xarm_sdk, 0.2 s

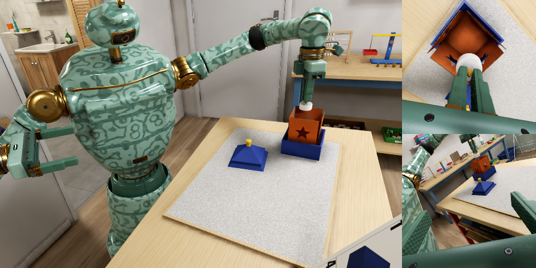R 426 -198 224, 6 100 -7, 98 -7 -20, 110. L 522 483 203, 0 -1 -100, 89 -46 1, 7. Base. Camera 1069 -153 533, -79 37 -49, 47 88 -8
right.set_servo_cartesian([426.3, -198.2, 224.5, -109.1, -77.6, 15.4])
right.set_gripper_position(850)
left.set_servo_cartesian([522.5, 482.8, 202.6, 179.5, 0.5, 62.6])
left.set_gripper_position(57)
base.move(0.0, 0.0, 0.0)

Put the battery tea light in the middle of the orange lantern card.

right.set_servo_cartesian([426.4, -198.1, 224.6, -109.3, -77.6, 15.5])
left.set_servo_cartesian([518.3, 490.7, 197.0, 180.0, 0.2, 64.0])
left.set_gripper_position(45)
base.move(0.0, 0.1, 0.0)
